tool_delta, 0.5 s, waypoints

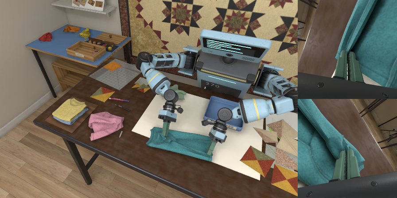R 76 844 641, -19 60 -78, -60 -70 -39, 3. L 296 871 543, -38 72 -58, 10 65 75, 4. Base. Camera 900, -1 68 74, 100 1 0

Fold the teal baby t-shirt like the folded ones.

R493486495500500500497 L500500500502498502502 B500500500
